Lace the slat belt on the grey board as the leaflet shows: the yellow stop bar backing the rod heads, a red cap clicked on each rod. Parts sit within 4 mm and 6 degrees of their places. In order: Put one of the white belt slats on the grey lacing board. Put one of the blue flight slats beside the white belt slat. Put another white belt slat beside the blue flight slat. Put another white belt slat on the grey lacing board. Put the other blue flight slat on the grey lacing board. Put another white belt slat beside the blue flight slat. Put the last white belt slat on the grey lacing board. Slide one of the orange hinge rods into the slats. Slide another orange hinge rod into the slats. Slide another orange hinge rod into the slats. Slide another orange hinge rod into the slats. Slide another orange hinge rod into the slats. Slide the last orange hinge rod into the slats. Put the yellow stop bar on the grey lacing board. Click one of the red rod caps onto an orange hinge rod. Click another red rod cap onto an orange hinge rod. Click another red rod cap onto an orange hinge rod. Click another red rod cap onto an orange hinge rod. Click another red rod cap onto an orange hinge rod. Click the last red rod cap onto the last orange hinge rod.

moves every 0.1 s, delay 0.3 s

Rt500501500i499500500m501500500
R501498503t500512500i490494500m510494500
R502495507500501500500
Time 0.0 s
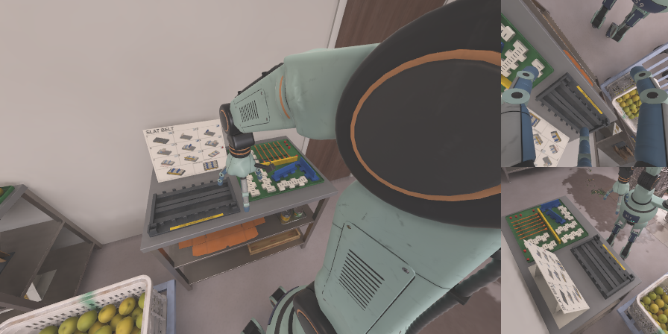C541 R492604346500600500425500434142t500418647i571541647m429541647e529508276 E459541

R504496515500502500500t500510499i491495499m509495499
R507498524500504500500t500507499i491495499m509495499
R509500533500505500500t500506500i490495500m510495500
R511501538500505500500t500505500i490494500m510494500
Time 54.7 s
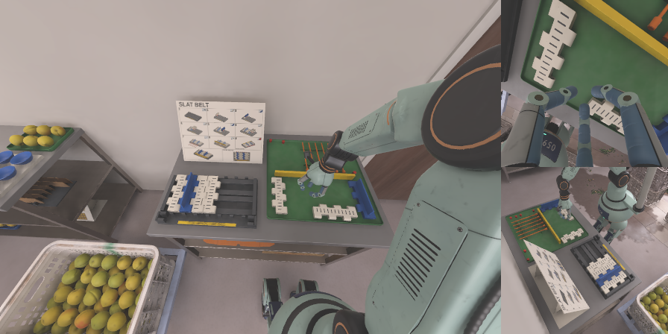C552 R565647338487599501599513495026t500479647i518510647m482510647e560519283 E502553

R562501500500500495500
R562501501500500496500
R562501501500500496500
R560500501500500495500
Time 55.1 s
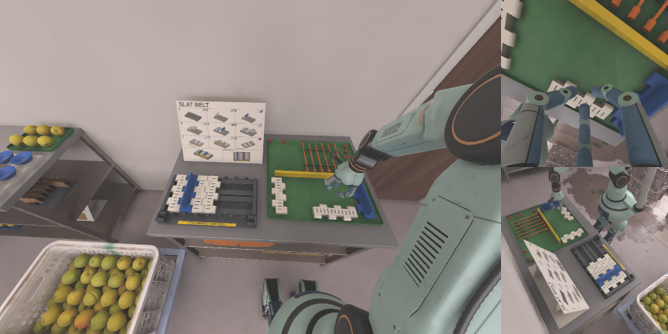C552 R592647338493600500600507495026t500479646i518510647m482510647e570522285 E502553

R556501500500500495500
R541506500
R524510500500500498500
R511507501
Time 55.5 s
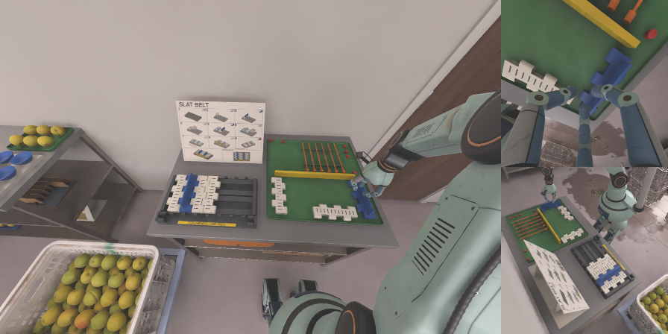C552 R618647338498600500600502495026t500479646i518510647m482510647e580527287 E502553

R504503501
R501501500
hold
hold
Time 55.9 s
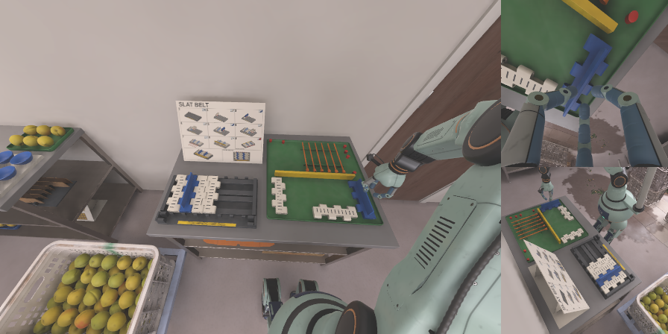C552 R625650338499600500600501495026t500479646i518510647m482510647e584530288 E502553

R498510499
R497519498
R498521498500501500500
R500517500
R500510500
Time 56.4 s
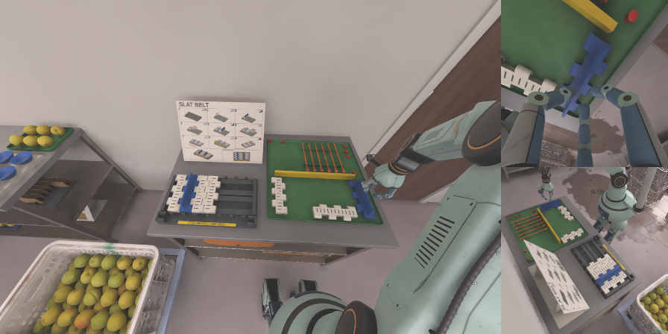C552 R624654338500600500600500494026t500479646i518510647m482510647e585532290 E502553

R500504500
hold
hold
Rt500505500i495497500m505497500
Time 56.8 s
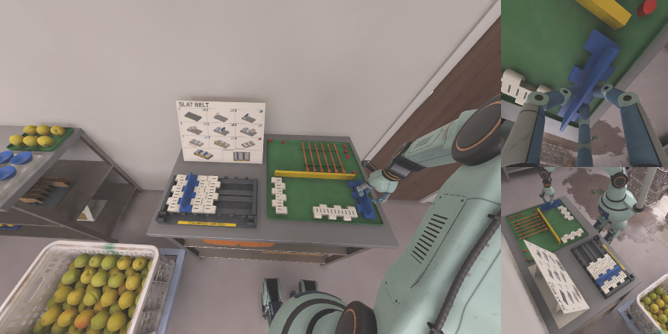C552 R624659338500600500600500494026t500479646i518510647m482510647e586534292 E502553

hold
Rt500505500i495497500
Rt500505500i494497500m505497500
Rt500505500i495497500m505497500
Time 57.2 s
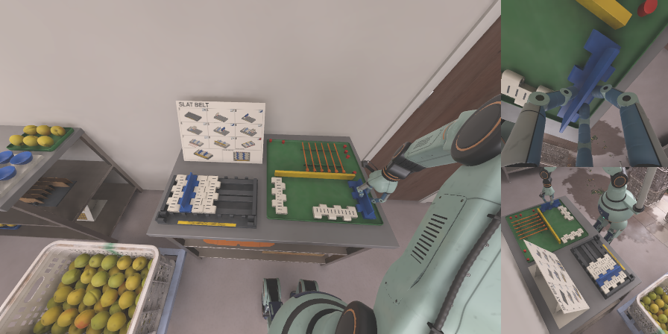C552 R624659338500600500600500494018t500483647i515508647m485508647e586534292 E502553

Rt500505500i494497499m505497500
Rt500500499i498499499m505497500
Rt500499499m506496499
R500500500m506496499
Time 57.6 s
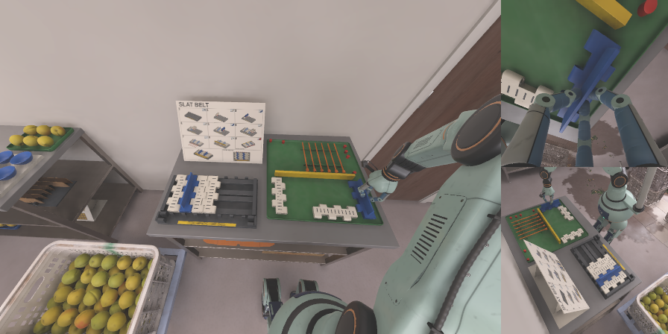C552 R624659338500600500600500494008t500487647i510506647m490506648e586534292 E502553

Rt500508497i492495496m508495495
Rt500515494i485491491m513492490
Rt500519490i480488486m518489485
Rt500517491m517488486
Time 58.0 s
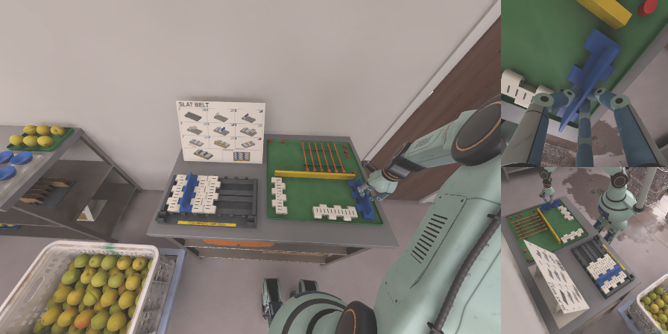C552 R624659338500600500600500494004t500486646i507505646m494504647e586534292 E502553

Ri483488487
Ri482489487
Rm516488487
hold
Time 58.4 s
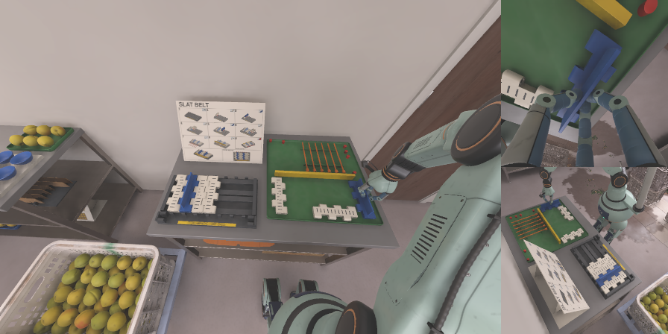C552 R624659338500600500600500494002t500488646i506505645m495504646e586534292 E502553

R500497500
R500486500
R497474500
R483465500
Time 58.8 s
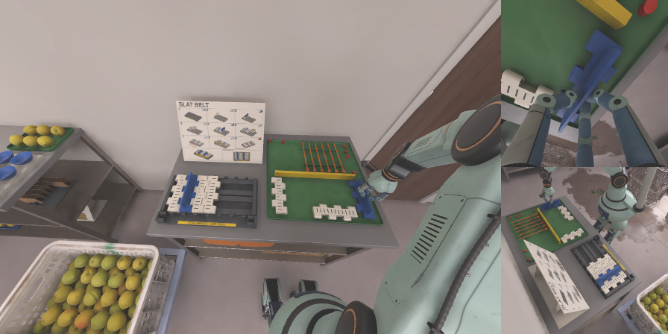C552 R624658338500600500600500494002t500488646i505505645m494504646e586534291 E502553

R466463501
R451476501
R440491502
R436499502499499501500
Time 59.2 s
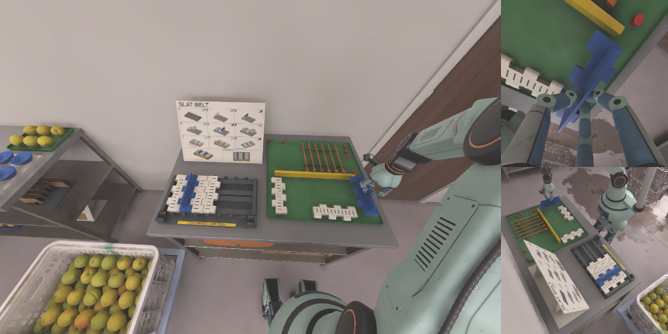C552 R617646338500600501600500494002t500488646i505505645m494504646e579526286 E502553

R435500502
R436499501
R435500501t500517491m516487488
R436500501
